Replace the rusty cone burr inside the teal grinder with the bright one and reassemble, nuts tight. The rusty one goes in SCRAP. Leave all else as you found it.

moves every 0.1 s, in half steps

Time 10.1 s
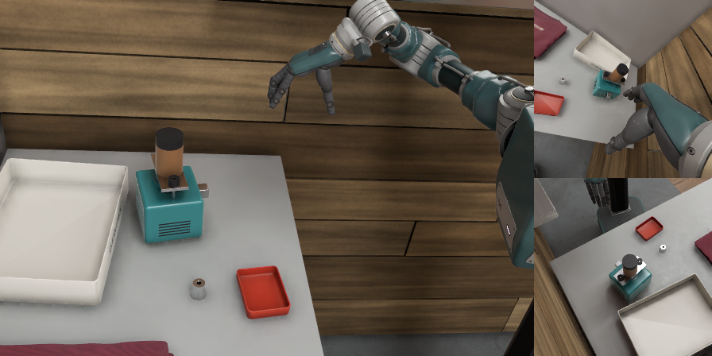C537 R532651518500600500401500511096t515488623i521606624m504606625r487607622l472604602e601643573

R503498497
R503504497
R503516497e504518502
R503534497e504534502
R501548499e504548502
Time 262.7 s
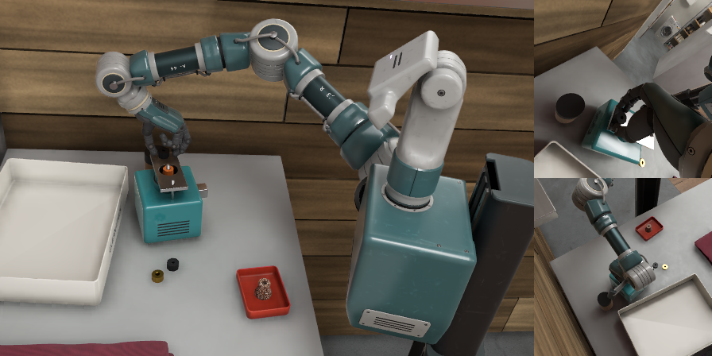C537 R462695533499600500594501534031t514524624i523570626m506569625r490540566l479539559e517631531

R501498499500380500500
R503498497499380501500
R503498497499382501500
R501498499499382501500
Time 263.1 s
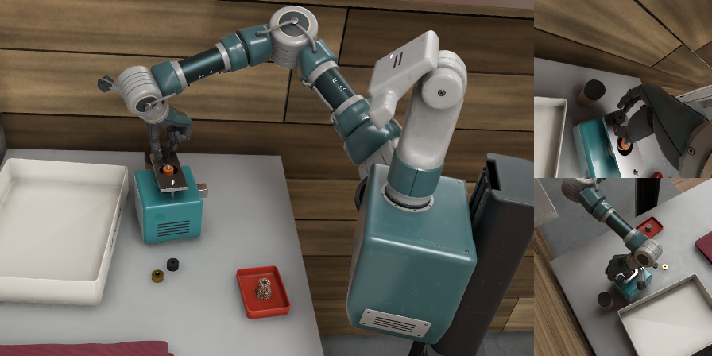C537 R462695533500600499539500592031t514523624i523570626m506569625r490540566l479539559e526625536

R500500497499382501500e573522560
R500500497500380503500e589548573
R499498499500382503500t501503501i500495500m500497501
R499498499498382504500t501504501i500494500m500496501e598558559
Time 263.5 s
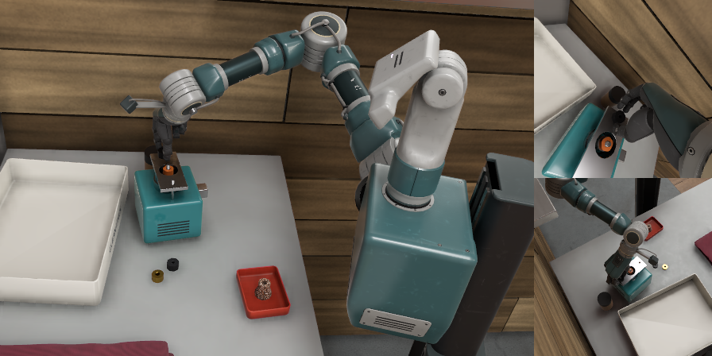C537 R462695534500600499469501595030t514524624i523569626m506568625r490540566l479539559e542631549

R497498497498382504500t501505500i500494500m500495500
R499498499500384503500t500506500i500494500m500494500
R497496500500396503500t500501500i500494500m500494500
R497498500500436503500i500498500m500495500
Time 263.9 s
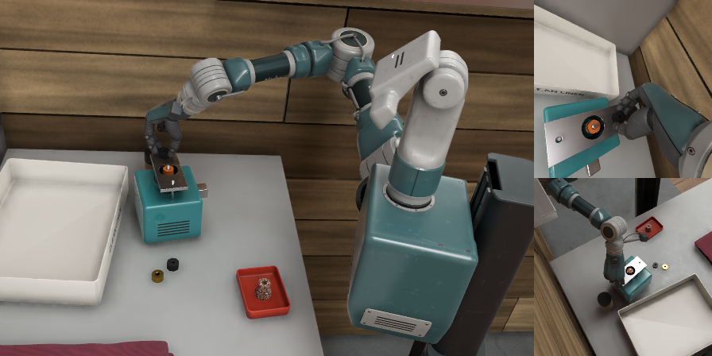C537 R461695534501600500408501539020t516526625i524562626m506561626r490540566l479539560e559641557

Rt499505499i500496499m500499499
R500498497499496501500t500513497i499495498m500498498r500500499l500500499
Rt501520494i499492497m500496497r500500497l500500497
Rt502522493i499491497m499493497l501500497
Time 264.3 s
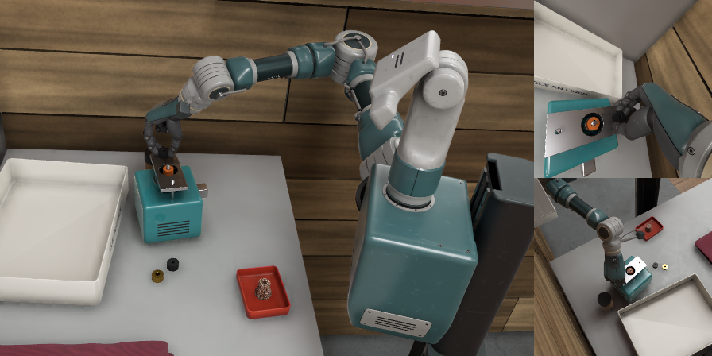C537 R461695533500600500406500534018t516528625i524561626m506560625r490540564l479539558e562643557

R500498500500502500500r500500497
R500498500500530500500t501520494i498491497r500500497l501501498e484504498
R501500501500574497500l500500498
R503500503500606497500r500500497l500500498
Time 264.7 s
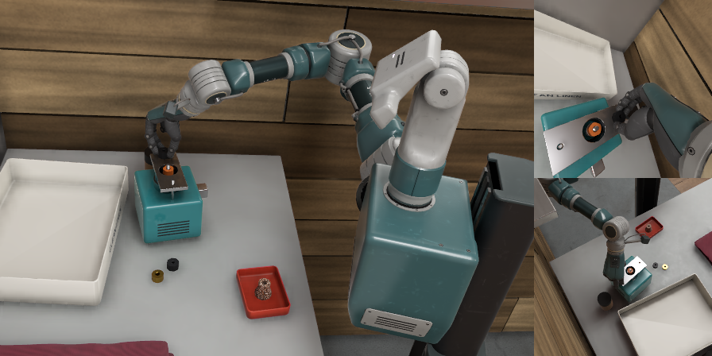C537 R461695533500600499421501561017t515528625i524561626m505560625r490540561l479540555e558642557

R504500502500620497500r500500497l500500498
R506500503503622497500
R506502503503622497500t502520494r500501498l500501498e401466451
R507500502503622497500
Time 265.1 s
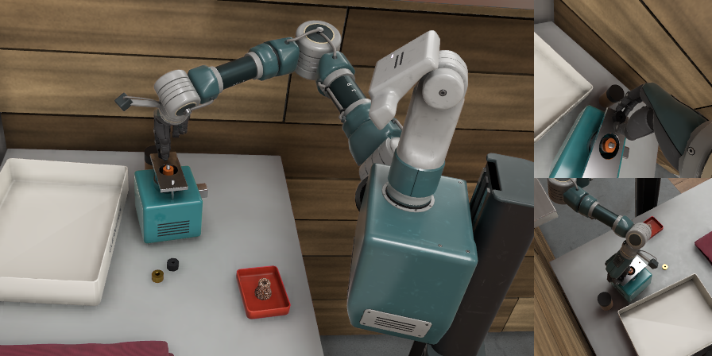C537 R461695533499600499489501599017t515528625i524560625m505559624r491540558l479540553e540636549

R507500502503624497500e414484447
R507502502502624496500t503520494m501495498r499501499l500501499e422492447
R508500500502622496500e432486446
R507500499500622497500
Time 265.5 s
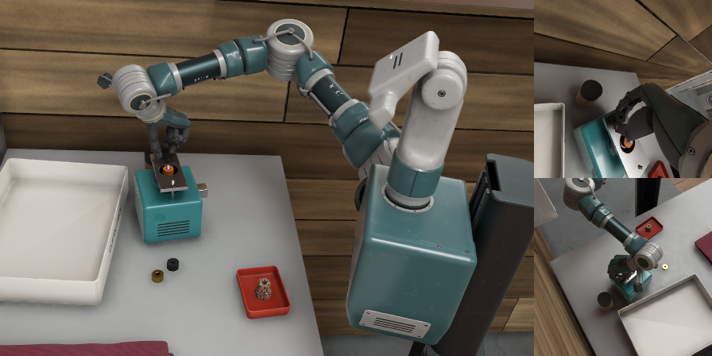C537 R462695533499600499566501575017t515527625i524560625m507559624r490541557l478541552e525633539

R506500497503622497500r500501499e450504459
R506502497502622496500e458502462
R504500496502622496500e468502470
R504500496501622499500
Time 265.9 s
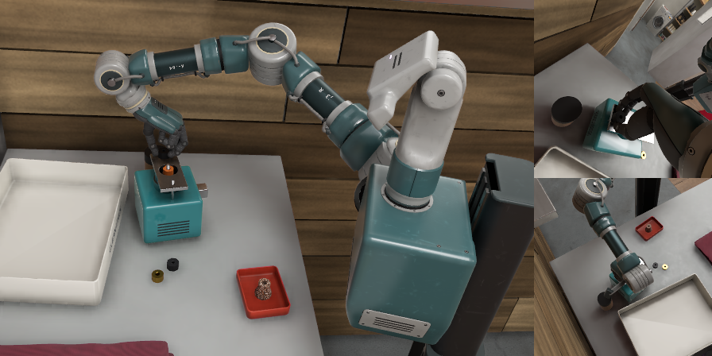C537 R462695532500600500600500503017t514527625i524560625m507560625r490542556l478541551e517633532

R502500496501622499500
R502500496501622499500e514520520
R502500496500622497500
R500498497499622499500t505520494m499494498r500501499
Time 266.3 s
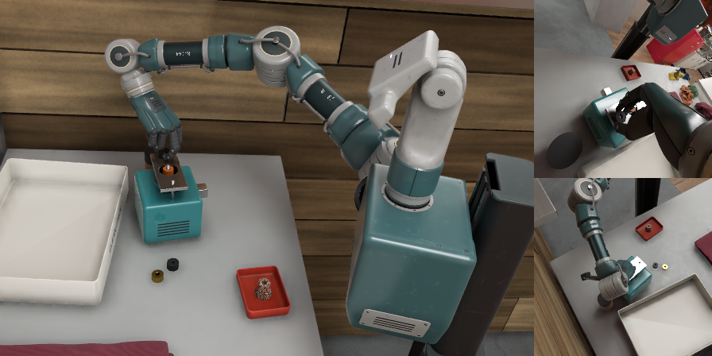C537 R462695532500600501571501429017t514528625i524560625m507560625r490542556l478541551e520636536

R499498496499622499500
R499498496500622500500e587518566
R499498496499622499500
R499498499499622499500e606522559
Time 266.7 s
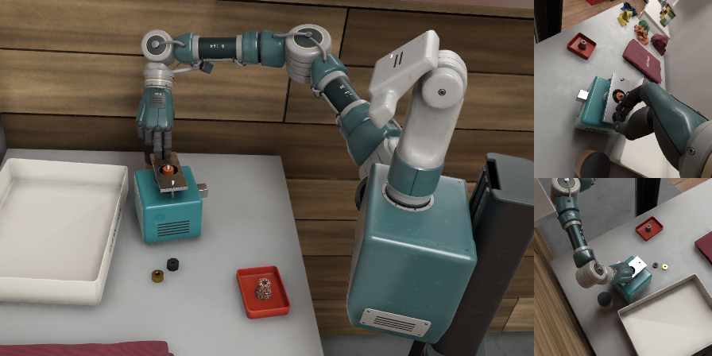C537 R461696532500600501506501400017t515529624i524561626m506560625r490543556l478541551e536638548

R497498497499620499500
R497496497499592501500e581516533
R499496496499546501500i498489496
hold
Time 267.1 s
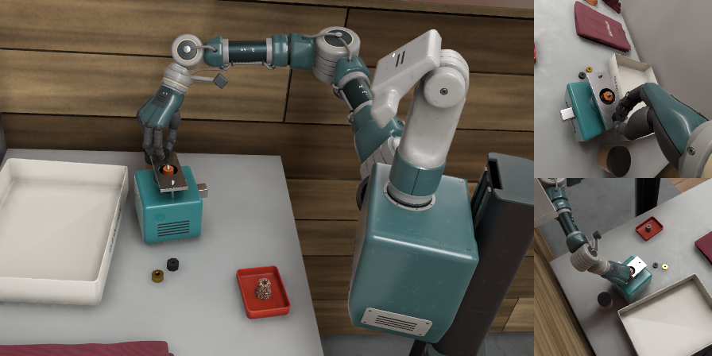C537 R461696533501600500447500415017t516528625i524561626m506560625r490543556l478541551e552641555

R499498496500502500500
hold
hold
R500496497501490501500t501514497i498493498m500497499
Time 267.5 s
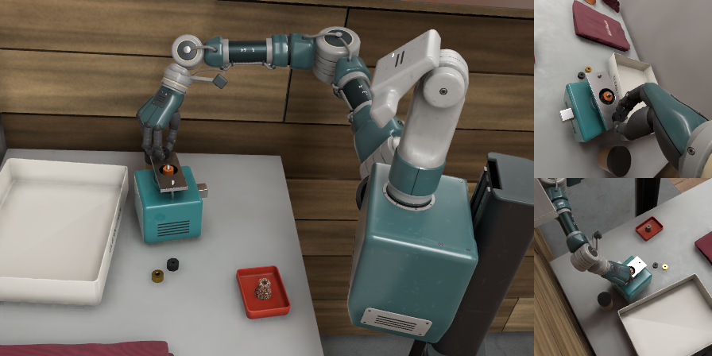C537 R461696533501600500447500415017t517528625i524561625m506559625r490543556l478541551e552641555

R500496497501482501500t500504499i499498499m500499499
R499498496500484500500t500499500i500501500m500501500
Rt499499500i500501500m500502500
Rt499499500i500502500m500503500
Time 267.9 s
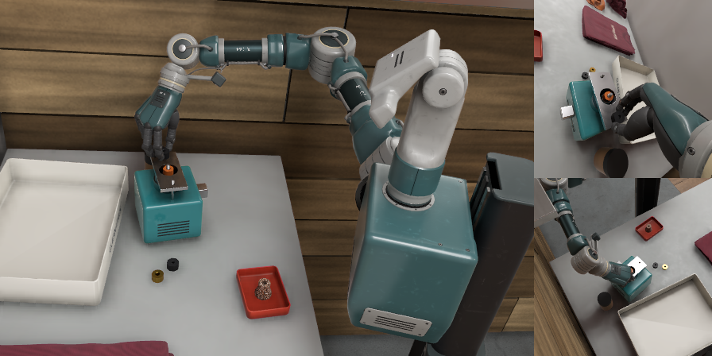C537 R461696532501600500454500411022t518525625i524562626m506561625r490543556l478541551e550641554

R503498497t499499499i500503500m500503500
R503498497t499496499i500507500m500507500r500499502l500499502
Rt498497499m500507500r500498504
Rt498499500l501498505
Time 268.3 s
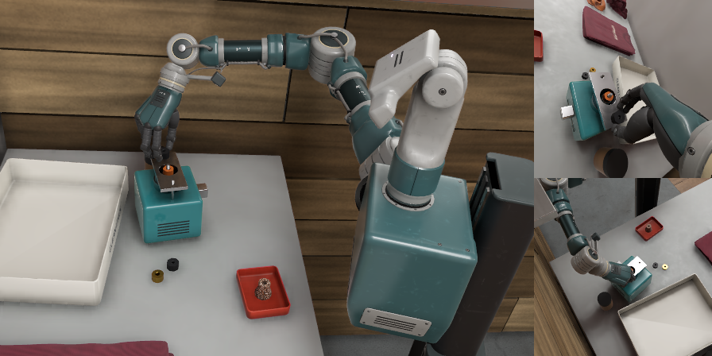C537 R461696532501600500454500411031t517522624i524568626m506567625r490542558l478541553e550641554

R504498499t499502500r500499506
Rt499503500m500501501
Rr500500504l500500502
Rl500500502
Rr500500502
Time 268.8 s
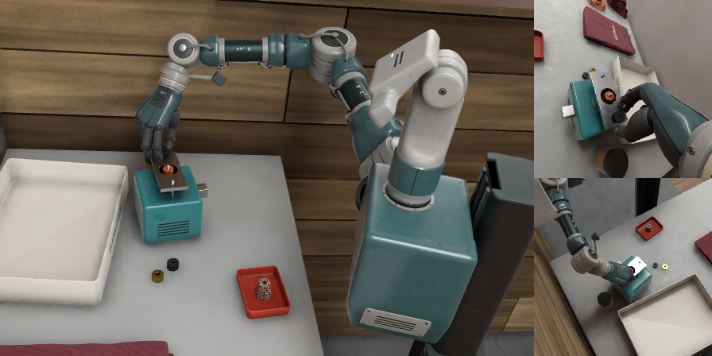C537 R461695532501600500454500411030t515524624i524569626m506570626r490541564l479539558e550641554

Rl500500502
R501496499
R501490499r500500501
R502476496t500497500i500503500m500503500
R503462494500496500500
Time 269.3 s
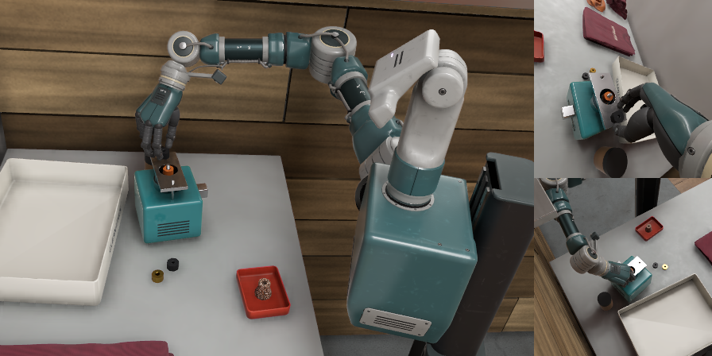C537 R461694533501600500454500411030t515524624i524569626m506570626r490541566l478539559e550640554

R503458492500482500500
R503464486500464500500
R505476476501440501500
R508488468501416501500
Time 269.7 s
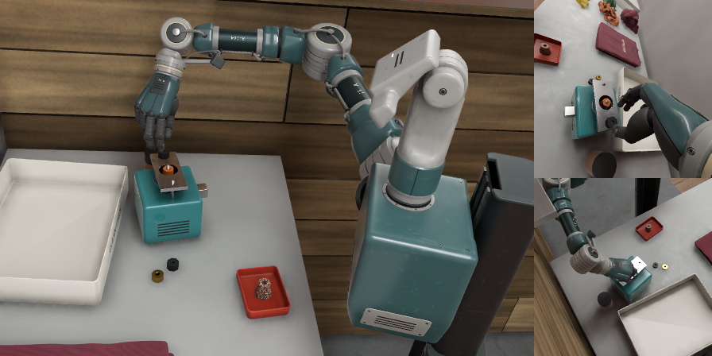C537 R461687531500600500469500405036t515521624i524572626m506572626r490541566l478539559e545638552

R509496461500400500500
R510500458500392500500e412494451
R510500458500390500500
R511498459500388500500
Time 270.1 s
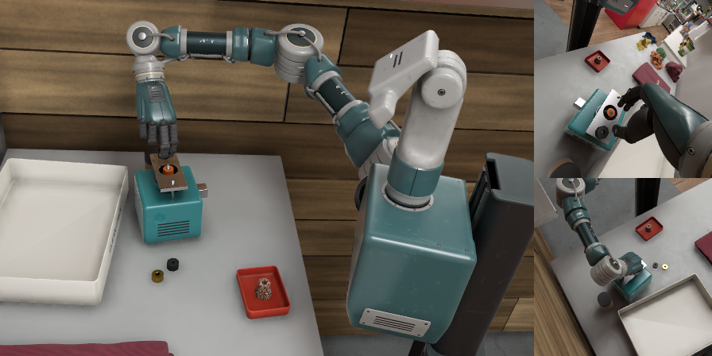C537 R463686523500600501546501411036t515521624i524572626m506572626r490541566l478539559e529637544

R512500461500388500500
R511500459500388500500e446474446
R512500458500390500500e460444441
R511498456500388500500e470434440
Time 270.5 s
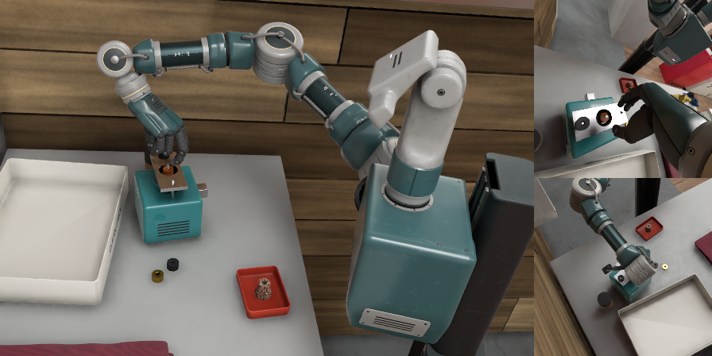C537 R465686515500600500595500468036t515521624i524572626m506572626r490541566l478539559e519632533

R512498458499388501500e483450456
R511500459499388501500e489468471
R512500461499390501500e498476483
R511500459500388500500
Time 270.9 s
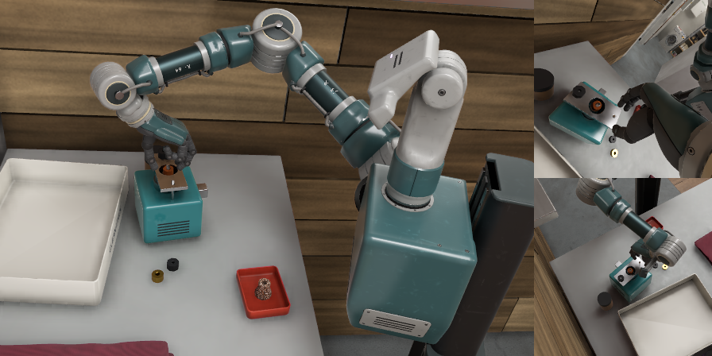C537 R466686508499600500594501535036t515521624i524572626m506572626r490541566l478539559e517623527

R510498458499388501500e513464488
R510498458499388501500e521458491
R512498458499390501500e527466502
R512502458500390500500e531482518
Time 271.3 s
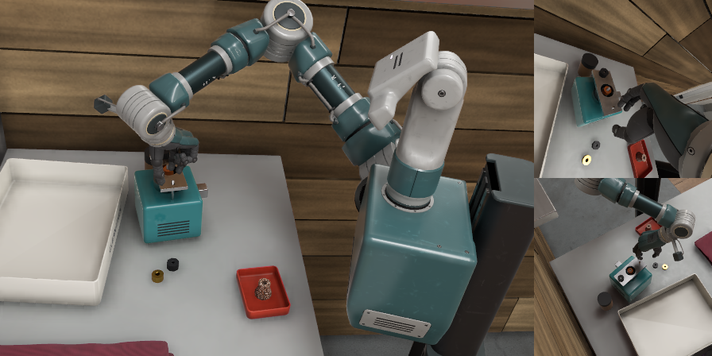C537 R468686499500600500534500594036t515521624i524572626m506572626r490541566l478539559e521616525

R511512459499390501500e532496528
R511530459499388501500e530520543
R511554459499392501500
R512580461499398501500
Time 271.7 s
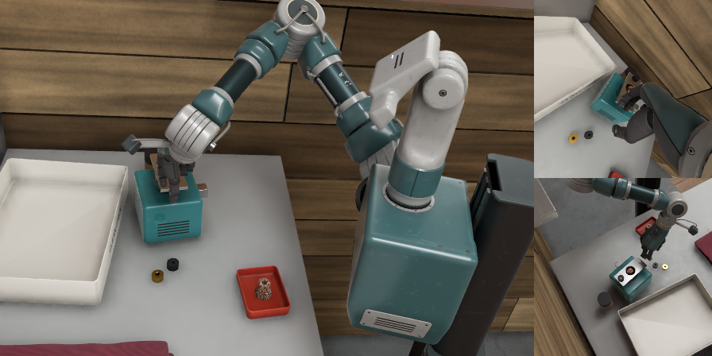C537 R470692492500600500459500591036t515521624i524572626m506572626r490541566l478539559e526618533

R511598465499412501500
R509606472499430501500
R506604480497452500500
R506596489499474499500e484566515
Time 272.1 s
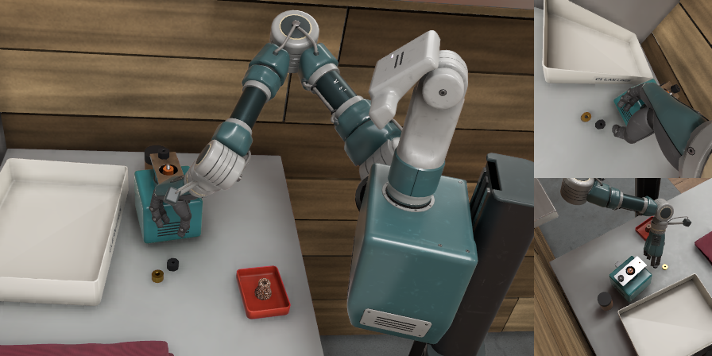C537 R471710486500600500422500562036t515521624i524572626m506572626r490541566l478539559e526630539

R503578494500490500500e485572517
R501558499e488562511
R501536501e494538506
R501518499
